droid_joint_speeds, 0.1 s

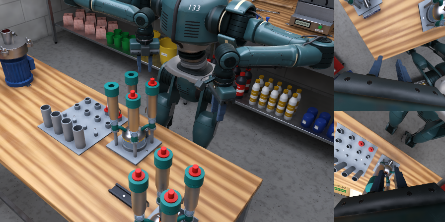R joints 102 25 -95 131 -82 83 61, 276 -50 300, 0 0 -100, -69 73 0, 29. L joints 109 77 -104 124 -84 91 -172, 357 323 306, 0 0 -100, -62 -79 0, 38. Torso joints 474. Base. Camera 1140 658 949, -65 -45 -61, -59 81 4

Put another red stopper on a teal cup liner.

[-0.27, 0.68, -0.41, 0.43, -0.60, -0.12, -0.22, 0.74, 0.00, 0.01, 0.00, 0.00, 0.00, 0.00, 0.00, 0.66, 0.000, 0.000, 0.000, 0.00]
